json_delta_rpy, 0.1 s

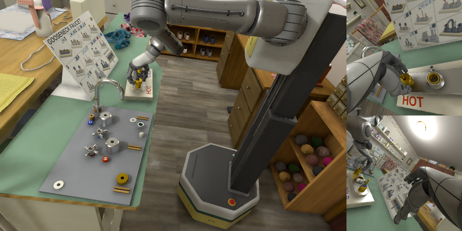R 699 -211 1031, 27 55 -79, 35 70 62, 104, tips 9 -10 133, 25 112 135, 6 113 135, -11 113 131. L 582 112 922, 0 -1 -100, -70 -71 1, 40, tips 14 -23 134, 25 -79 136, 7 -78 135, -11 -43 71. Base. Camera 266 935 1479, 11 -75 -66, -96 -25 12

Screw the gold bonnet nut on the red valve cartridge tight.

{"left": {"position": {"x": 0.0, "y": -0.5, "z": 0.0}, "rotation": {"roll": -0.2, "pitch": 0.0, "yaw": 1.2}}}
